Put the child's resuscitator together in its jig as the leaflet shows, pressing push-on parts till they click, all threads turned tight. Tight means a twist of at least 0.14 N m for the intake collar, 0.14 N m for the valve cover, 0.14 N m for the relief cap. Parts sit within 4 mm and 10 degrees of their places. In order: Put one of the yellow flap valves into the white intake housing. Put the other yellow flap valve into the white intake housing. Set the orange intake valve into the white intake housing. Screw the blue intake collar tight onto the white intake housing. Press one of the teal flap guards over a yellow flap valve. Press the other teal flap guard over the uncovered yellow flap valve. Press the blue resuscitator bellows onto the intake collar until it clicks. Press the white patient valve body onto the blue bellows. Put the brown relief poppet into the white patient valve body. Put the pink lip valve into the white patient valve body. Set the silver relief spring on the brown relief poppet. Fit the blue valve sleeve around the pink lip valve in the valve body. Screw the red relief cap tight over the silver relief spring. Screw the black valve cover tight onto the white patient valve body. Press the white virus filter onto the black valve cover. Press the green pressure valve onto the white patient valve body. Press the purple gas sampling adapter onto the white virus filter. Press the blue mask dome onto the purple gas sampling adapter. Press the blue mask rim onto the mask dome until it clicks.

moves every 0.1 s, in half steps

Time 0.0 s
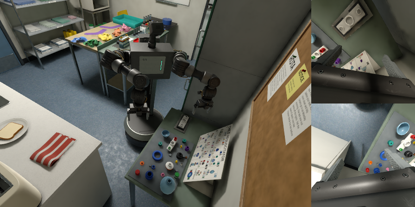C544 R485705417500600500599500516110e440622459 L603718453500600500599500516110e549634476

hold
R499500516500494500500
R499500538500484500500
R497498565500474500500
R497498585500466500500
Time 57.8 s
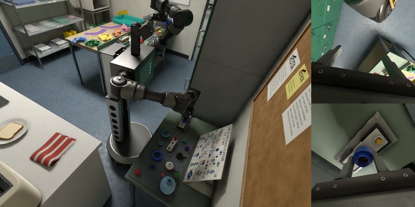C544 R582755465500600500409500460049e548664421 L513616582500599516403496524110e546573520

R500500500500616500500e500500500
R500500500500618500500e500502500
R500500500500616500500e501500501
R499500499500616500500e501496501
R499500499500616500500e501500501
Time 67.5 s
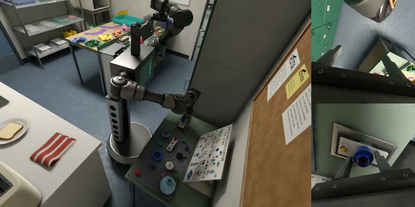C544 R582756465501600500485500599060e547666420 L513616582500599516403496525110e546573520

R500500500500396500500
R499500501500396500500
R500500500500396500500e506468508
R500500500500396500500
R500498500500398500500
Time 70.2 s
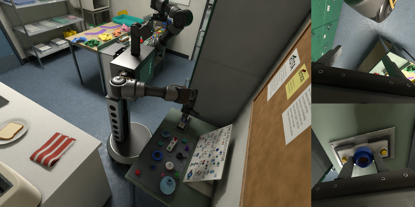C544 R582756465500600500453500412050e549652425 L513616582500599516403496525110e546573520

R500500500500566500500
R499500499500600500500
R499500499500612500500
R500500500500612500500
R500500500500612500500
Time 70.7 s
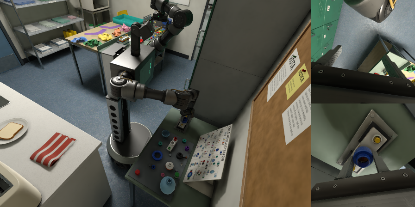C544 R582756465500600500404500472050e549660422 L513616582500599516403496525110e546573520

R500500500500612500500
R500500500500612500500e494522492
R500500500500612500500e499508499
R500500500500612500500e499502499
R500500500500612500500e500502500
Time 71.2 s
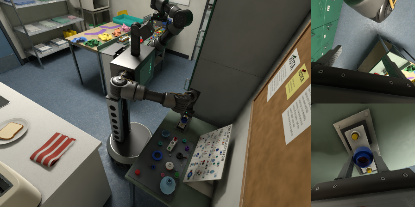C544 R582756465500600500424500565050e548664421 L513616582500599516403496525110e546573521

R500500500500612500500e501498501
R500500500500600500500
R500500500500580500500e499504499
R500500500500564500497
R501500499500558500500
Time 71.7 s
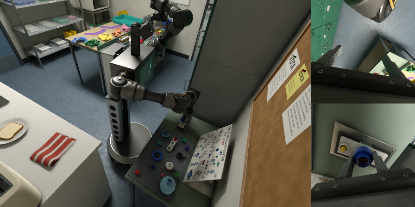C544 R582756466500600500493500600050e548665421 L513616582500599516403496525110e546573520

R501500499500546500500
R500500500500526500507
hold
hold
hold
hold
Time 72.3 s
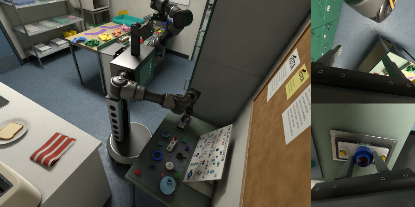C544 R582756466500600500513500599050e547667420 L513616582500599516403496525110e546573520

hold
R500500500500502500510
hold
hold
R500500500
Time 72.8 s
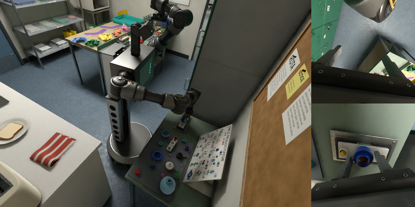C544 R582756465500600500514500599060e547667420 L513616582500599516403496525110e546573520

R499488499
R499468499e504464493
R500444489e504440482
R497426472500496500500e503414469
R493434442500490500500e494412446
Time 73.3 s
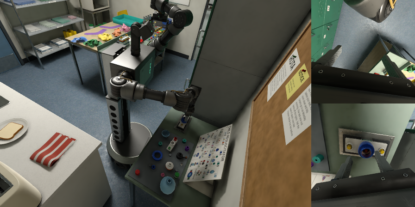C544 R581744462501600500512500599060e548656417 L513616582500599515403496525110e546573520

R489464412500480500500e483438426
R487500394500474503483e479476417
R487518388501472501500e470494417
R487526388500470500500
R487528394500470500500
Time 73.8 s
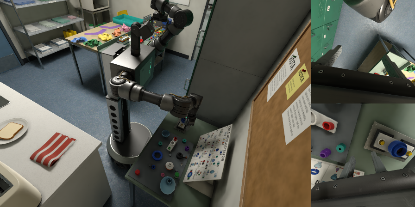C544 R578746435500600500489500599043e542648396 L513616582500599516403496525110e547573521

R487532400500474500500
R489542407500478500500
R491546426500486500500
R496542459
R499530482
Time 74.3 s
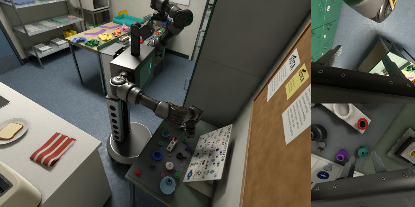C544 R576756417500600501475499597043e536653384 L513616582500599516403496525110e547573521

R499516499
R501502501499500499500
hold
hold
R500514500e503502506
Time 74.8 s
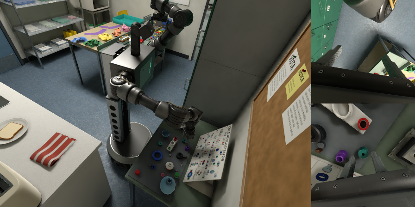C544 R577757417501600500475500597043e536655384 L513616582500599516403496525110e547573521

R500528500
R499534501
R499528501
R500516500
hold
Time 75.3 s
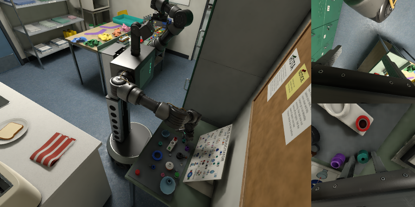C544 R577763417501600500475500597043e537659386 L513616582500599516403496525110e547573521

hold
R499500501500500500460
R500500500500500500460
R499500499500500500460
R499500499500500500471
R500496500
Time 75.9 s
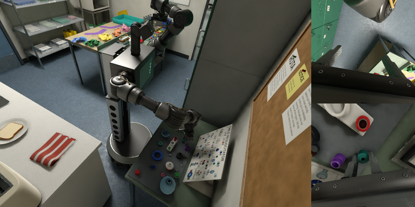C544 R577763417501600500475500597029e537659385 L513616582500599516403496525110e547573521

R500480503
R503460511
R507446538500498500500
R514444571500496500500
R518452592499492501500e534470565
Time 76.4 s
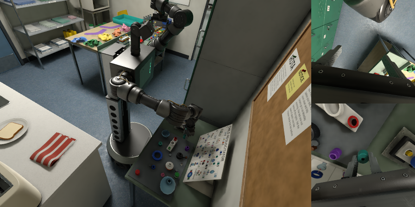C544 R578754424501600500474500597029e539653389 L513616582500599516403496525110e547573521

R521460600499490501500e538472578
R521464603500490500500
R521466603500490500500
R520468605501490501500
R521472606500492500500
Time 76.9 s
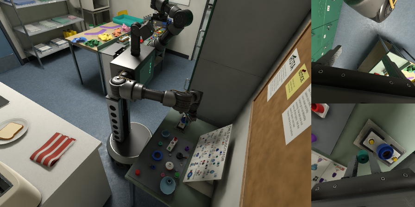C544 R583744450500600500466500594029e547648409 L513616582500599516403496525110e546573521

R523482607501492499500e517492599
R521498606500490500500
R520520593500492500500
R514538576500494500500
R510542544
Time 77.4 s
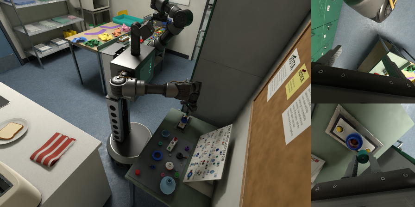C544 R588746475499600500459500591029e550651435 L513616583500599516403496525110e547573521

R503536517
R501522501
hold
hold
hold
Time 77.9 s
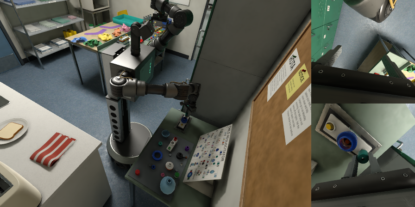C544 R588751477500600500459500591029e549655438 L513616582500599516403496525110e547573521

hold
hold
R499500499
R497500497
hold
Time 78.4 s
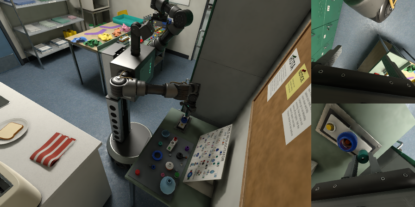C544 R588751477500600500459500591029e549655438 L513616582500599516403496525110e547573521

hold
hold
R501512501
R503524503
R500532503
R501530501
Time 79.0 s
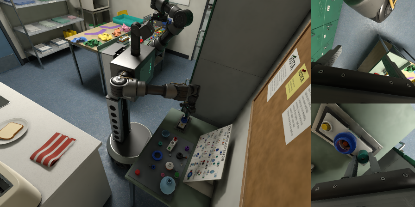C544 R588756477500600500459500591029e549658439 L513616582500599516403496525110e547573521

R500528500
R500524500
R500524500
R500530500
R499532499
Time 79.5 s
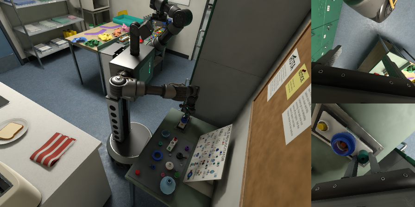C544 R589758478500600500459500591029e549661441 L512616582500599516403496525110e547573521

R499528499
R499514499
R499502499
R499500499
hold
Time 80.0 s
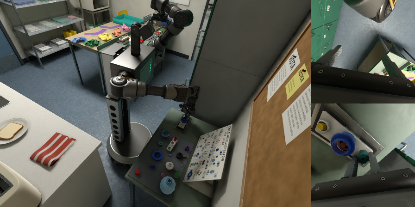C544 R589758478500600500459500591029e549661440 L513616582500599516403496524110e547573521

R499500499500500500500
hold
hold
hold
R500500500500500500510
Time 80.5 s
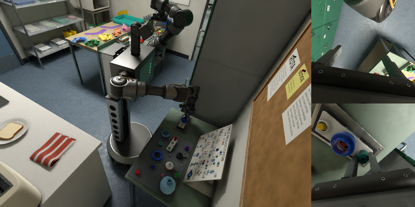C544 R588758478500600500459500591029e549661439 L513616582500599516403496525110e547573521

hold
hold
hold
R499488499
R499468499e504468493
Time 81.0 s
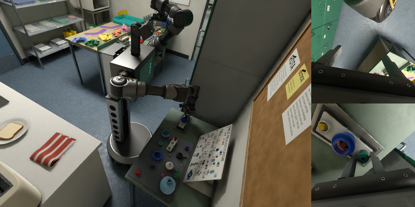C544 R588756477500600500459500591039e549660439 L513616582500599516403496525110e547573521

R494446492
R483428480
R465436459500498500500
R445462436
R432488421501498501504
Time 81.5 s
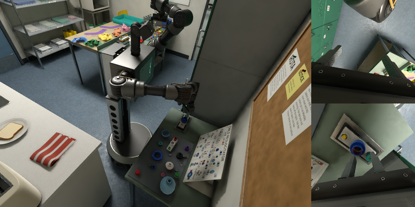C544 R580743468501600500458500591039e549648425 L513616582500599515403496525110e547573521

R426500415501498501500e480490393
R426506415499496501500e477492401
R425508417499496501500e473492405
R428508419
R429508418500496500500
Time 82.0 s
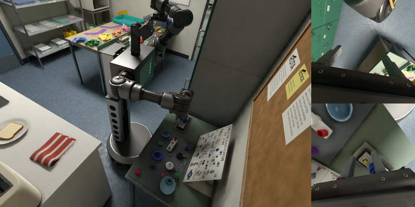C544 R562744446501600500456500590043e543646399 L513616582500599515403496525110e546573521

R428510417
R426508418501496501500
R426508418500496503500
R426508418e445498419
R429510418499498501500e441500424
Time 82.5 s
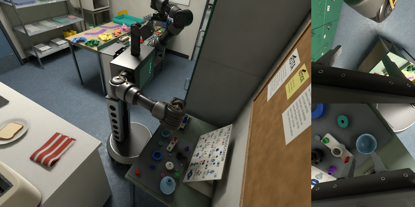C544 R543747425500600500453500588043e531648376 L513616582500599516403496525110e547573521

R429510418500496500500e431502419
R431520422e429512427
R439534431500498500500
R456542451
R477538475
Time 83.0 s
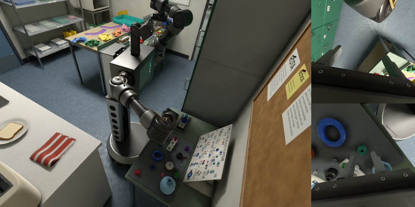C544 R529754408501600501451500587043e514652359 L513616582500599516403496525110e546573521

R493528490
hold
R501504501
hold
R500500500
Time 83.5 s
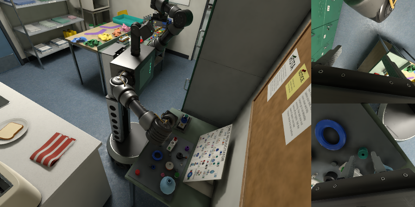C544 R529757408500600500451500587043e513655358 L513616582500599516403496525110e546573521

R500500500
R500514500
R499528501
R499532501
R500526500
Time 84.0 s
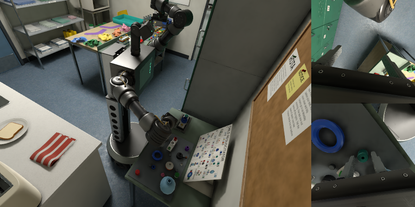C544 R529762408500600500451500587043e513659359 L513616582500599516403496525110e546573521

R500516500
hold
hold
R500498500500500500460
R500500500500500500460
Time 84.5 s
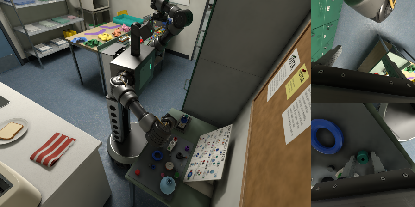C544 R528763408500600500451500587033e513660359 L513616582500599516403496525110e546573521

R500500500500500500460
hold
R500496500
R501480501
R506460506
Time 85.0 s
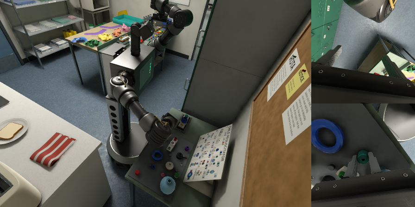C544 R529761408501600500451500587029e513659359 L513616582500599516403496525110e546573521

R521440521
R540434540e547442535
R561446558
R572468569
R576486573
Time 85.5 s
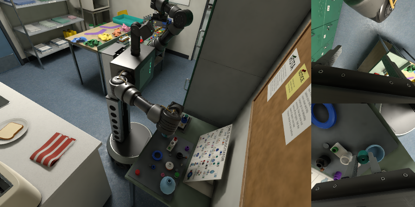C544 R542748421500600500451500587029e525649369 L513616582500599516403496525110e547573521

R578494575
R579498576
R578498575e554498582
R578498575e548496588
R578498575
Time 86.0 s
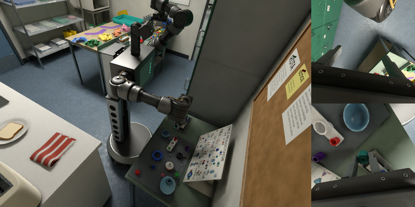C544 R562748440500600500451500587029e539648390 L513616582500599516403496525110e547573521

R574500573
R567504566
R550514547
R530520527
R511516511
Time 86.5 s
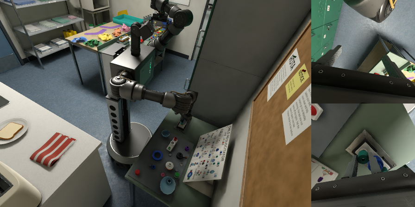C544 R575751453500600500451500587029e546652407 L513616582500599516403496525110e546573520

R503506503
hold
hold
hold
R500512500
R500526500
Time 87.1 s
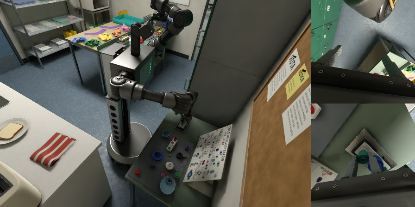C544 R575752453500600500451500587029e546653408 L513616582500599516403496525110e546573521

R499534499
R500530500
R500528500
R500524500
R499526499
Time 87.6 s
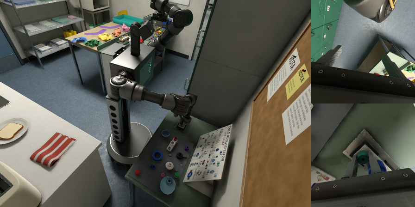C544 R575757453501600500451500587029e546658409 L513616582500599516403496525110e547573521

R499532499
R499532499
R500528500
R500516500e503500508
R500502500e503490506
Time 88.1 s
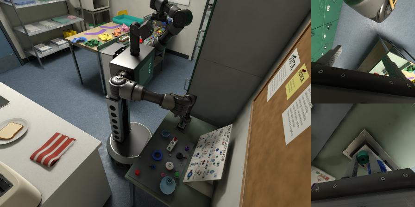C544 R575758453501600500451500587029e546658409 L512616582500599516403496525110e547573521

R500500500e500496500
hold
R499500499
hold
hold
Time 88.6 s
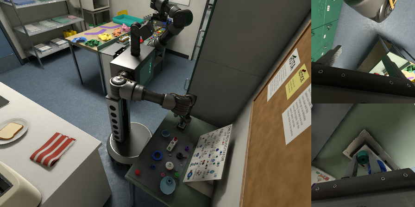C544 R575758453501600500451500587029e546657409 L513616582500599516403496525110e546573521

hold
R500500500499500501510
hold
R500500500500500500500
hold
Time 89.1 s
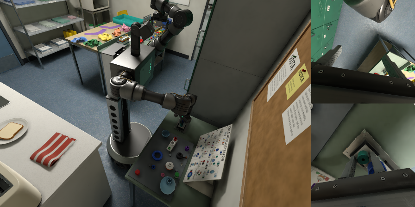C544 R575758453500600500451500587039e546657409 L513616582500599516403496525110e546573521

R499488499
R497468494
R491454475
R480454441
R470462408
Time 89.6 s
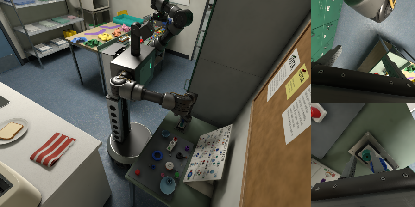C544 R573750448500600500451500587039e545651402 L513616583500599515403496525110e547573521

R466472393e459464405
R465476391
R465478394
R466478395
R465478394
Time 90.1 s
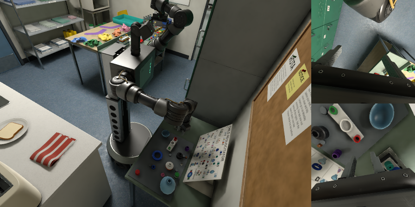C544 R565744421501600500451500587039e532644378 L513616582500599516403496525110e547573521

R465478391e433474422
R465480394e432474429
R466478393e429476435
R465478394
R465476394
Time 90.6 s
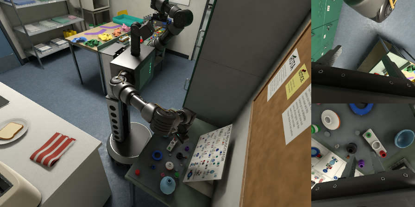C544 R556738393500600500451500587039e514638360 L513616582500599516403496524110e547573521

R466476393
R466478393
R466478393e429482463
R466478395e436482470
R466478395e441488475
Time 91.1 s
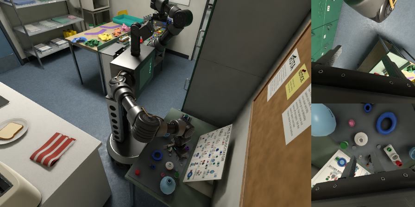C544 R547732365500600501451500587039e495635348 L513616582500599516403496525110e546573520

R465478394e443492477
R466478393e448494482
R466480395
R469484398e460510486
R472494415
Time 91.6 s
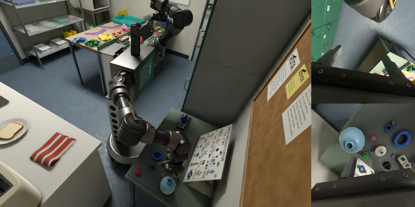C544 R539727338500600501451500587039e482634343 L513616582500599516403496525110e546573520

R480508443
R490512470
R497508489
hold
R500500500
